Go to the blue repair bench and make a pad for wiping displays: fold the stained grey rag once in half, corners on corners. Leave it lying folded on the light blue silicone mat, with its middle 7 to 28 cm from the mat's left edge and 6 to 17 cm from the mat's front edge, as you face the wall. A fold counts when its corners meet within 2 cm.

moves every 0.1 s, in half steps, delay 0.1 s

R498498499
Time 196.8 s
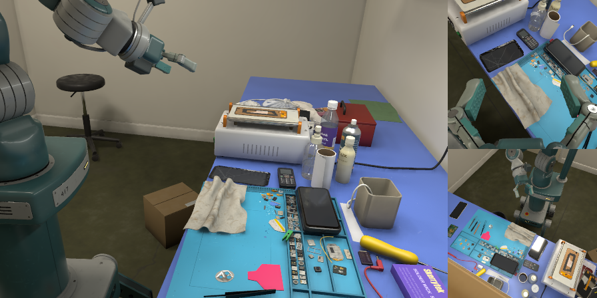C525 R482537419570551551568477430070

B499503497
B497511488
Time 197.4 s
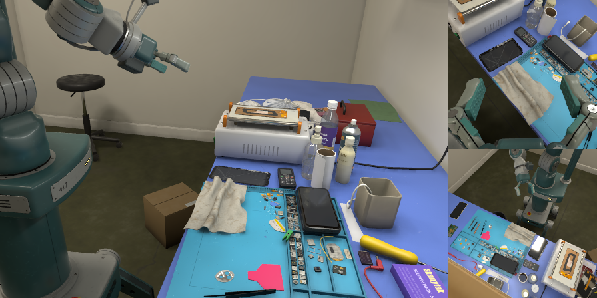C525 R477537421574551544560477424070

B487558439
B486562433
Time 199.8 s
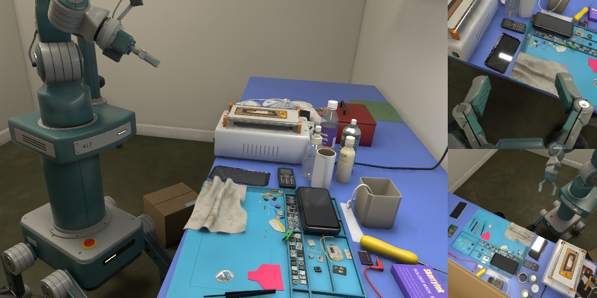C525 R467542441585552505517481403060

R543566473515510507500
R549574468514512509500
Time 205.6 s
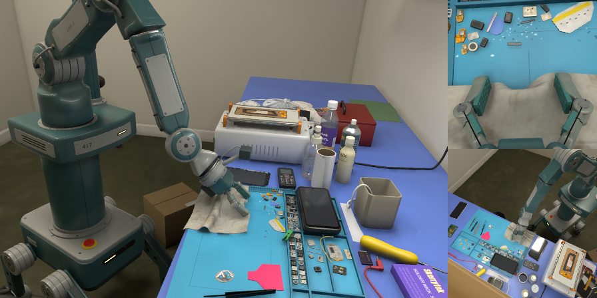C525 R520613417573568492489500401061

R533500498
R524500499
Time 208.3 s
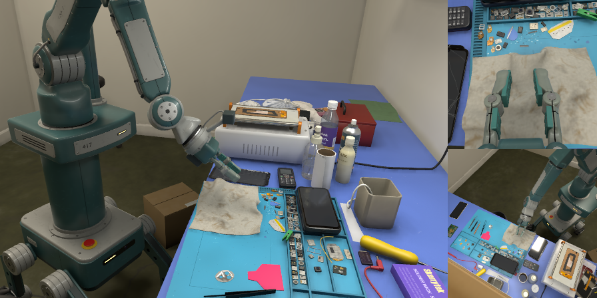C525 R510595422576564492488501401022

R495524563506504499500
R494530570506506499500
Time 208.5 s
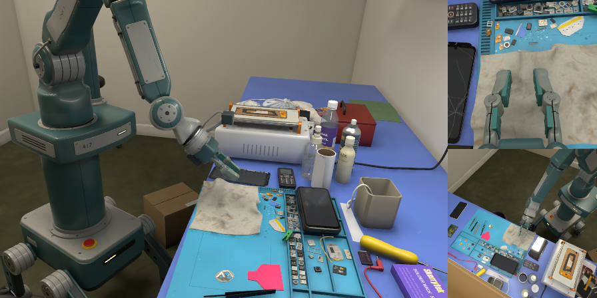C525 R510597428577564492488502401022

R495534569506504499500
R495540547
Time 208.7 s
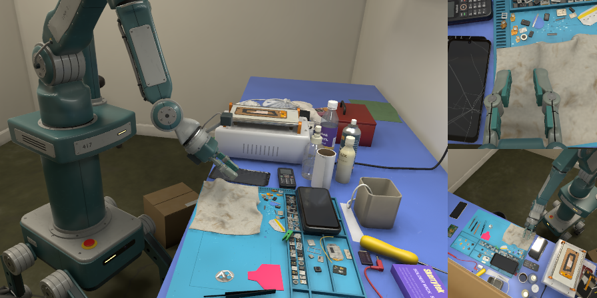C525 R509601435577564492486504401022

R497540523503502500500
R496534507
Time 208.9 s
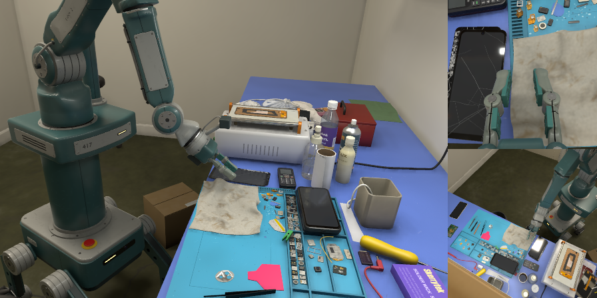C525 R509606439576564492485505401022

R497522503
R497514500
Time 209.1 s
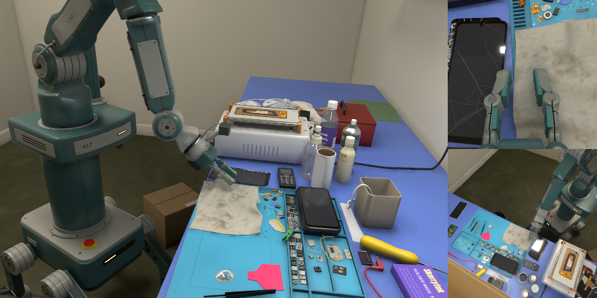C525 R509609440576564492484506401022

R498510499
R498504499
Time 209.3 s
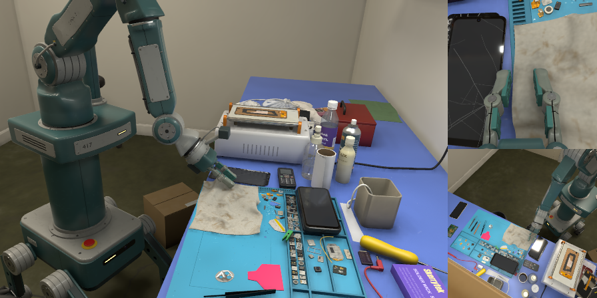C525 R509611440576564492484506401022

hold
hold
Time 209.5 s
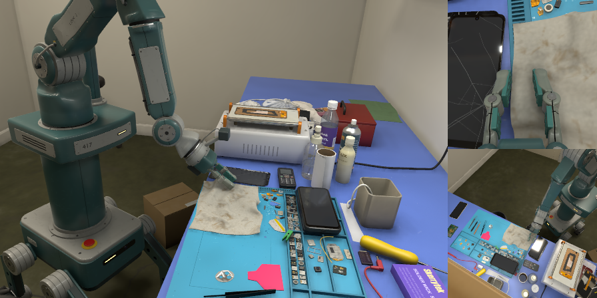C525 R509611440577564492485506401021

R498502499500500500490
R498502499500500500490
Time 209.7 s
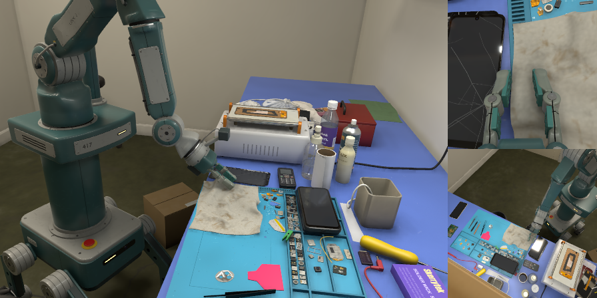C525 R509611440577564492485506401021

R498502499500500500490
R499502502502498501493
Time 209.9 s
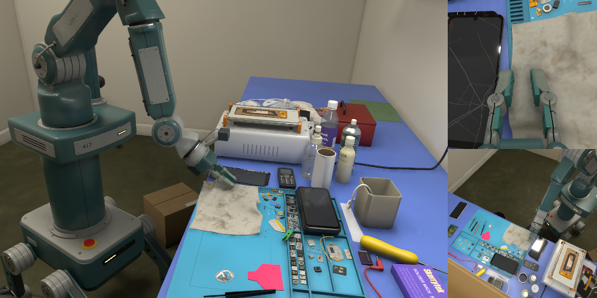C525 R509611439577563491484505401012

R499502504502498501494
hold
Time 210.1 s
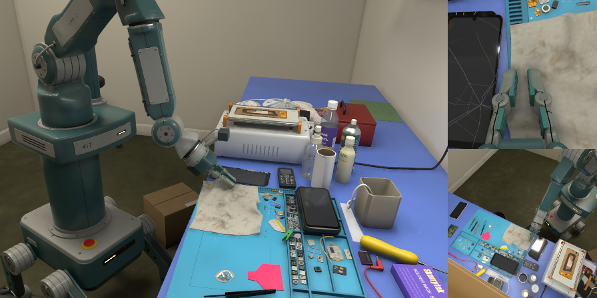C525 R509611439577564492485506401004

hold
R499502502
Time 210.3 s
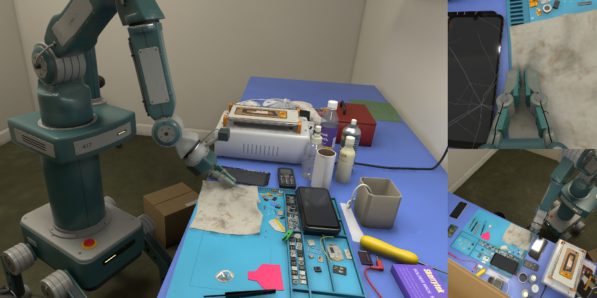C525 R509611439577564492485506401003

R499500502503500500500
R499496502511500499500
R497492500523500498500
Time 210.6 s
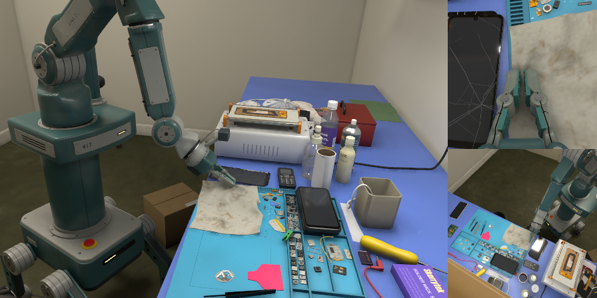C525 R509611440577563493485507401003

R498488499531500497500
R497482497535500495500
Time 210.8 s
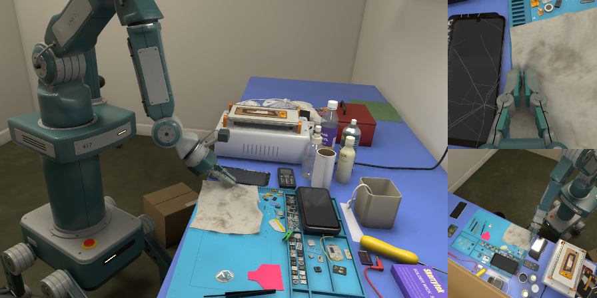C525 R509610440578563499485517403003

R497480497538500495500
R498480496538500495500
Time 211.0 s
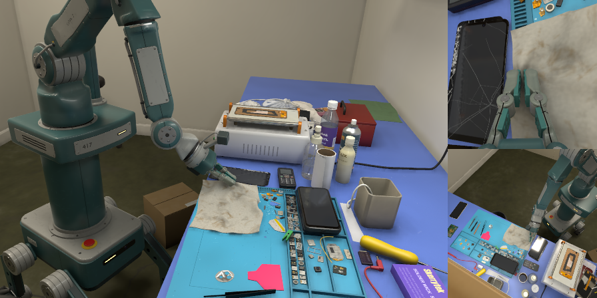C525 R509609439579561507485530406003

R498482496538500495500
R497482495539500493500
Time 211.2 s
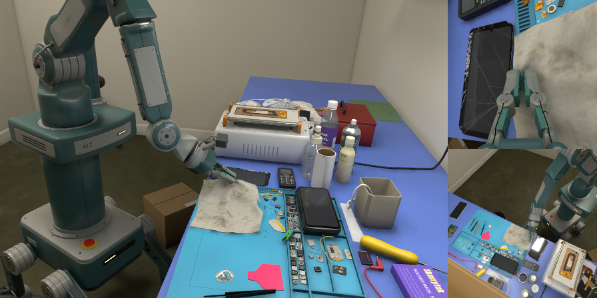C525 R509607439580558516486543411003

R496482492539500493500
R499482489538500495500
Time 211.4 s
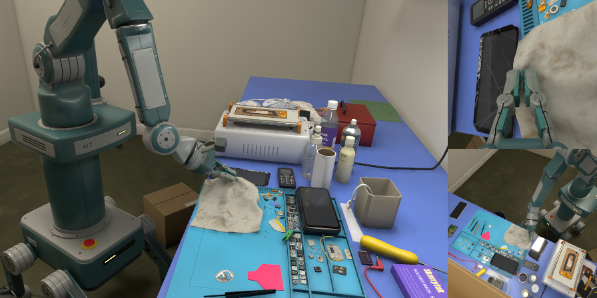C525 R509606438581554524487556418003

R499484486538500495500
R497486485539500493500
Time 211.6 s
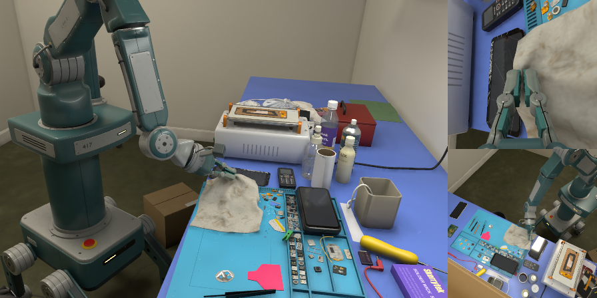C525 R509604437582549531488567426003

R496486483539500493500
R496486483538500495500
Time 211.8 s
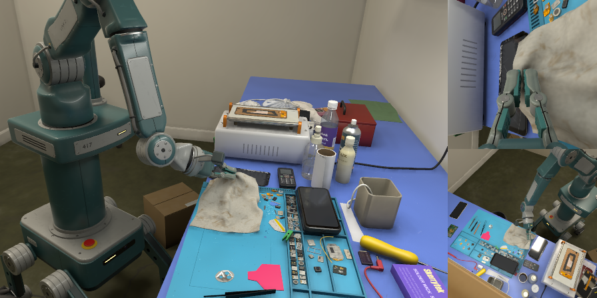C525 R509603435583542538490577437003

R497486485536498494500
R497484482536498494500
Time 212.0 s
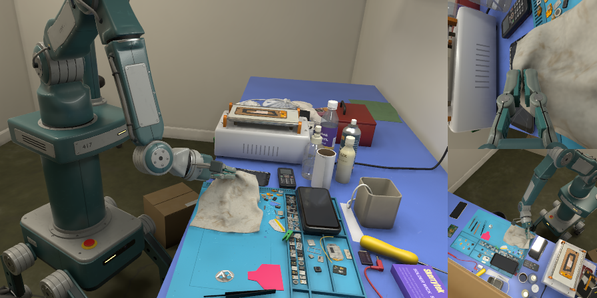C525 R508602433583535543491585448003

R496484473534500494500
R495484462528500494500
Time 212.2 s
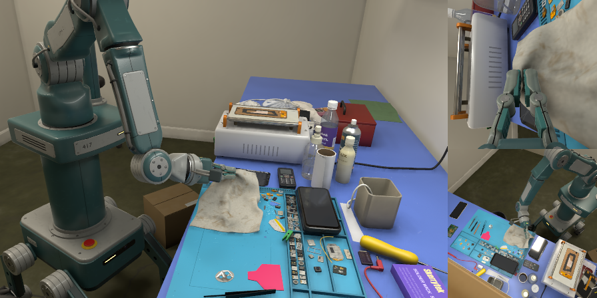C525 R508600431584527548494591460003

R495484449521498497500
R494486441515496497500
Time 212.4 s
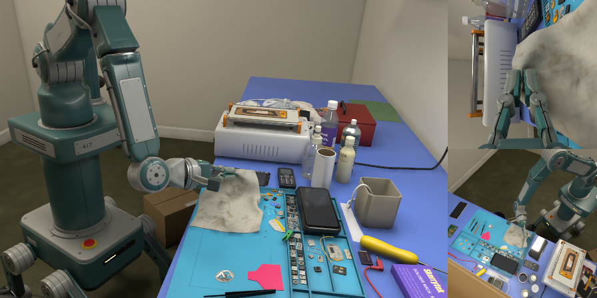C525 R508599427584521550495595469003

R494492435
R494502435500498500500
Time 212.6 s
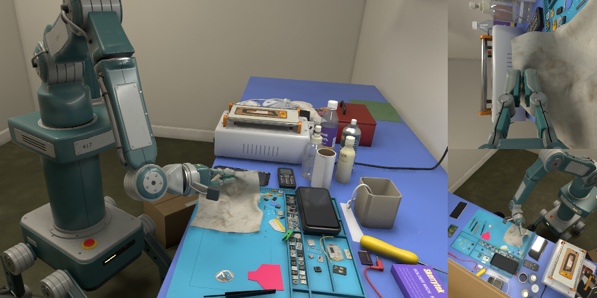C525 R507598420583517552496596474003

R494512438492496501500
R493520440483496502500
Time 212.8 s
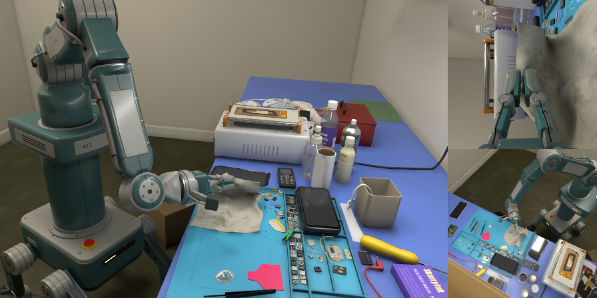C525 R507599413583518553496596472003

R494522451477498502500
R495520462475498502500
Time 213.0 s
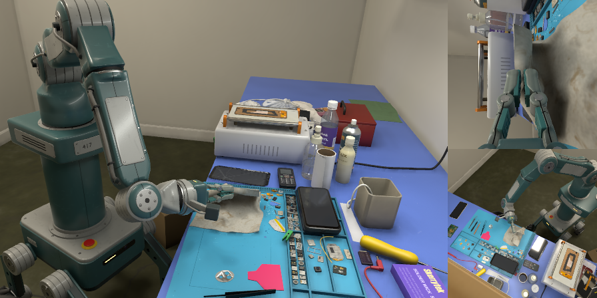C525 R506601407582523553496594466003

R496518476469498503500
R499518486463500504500
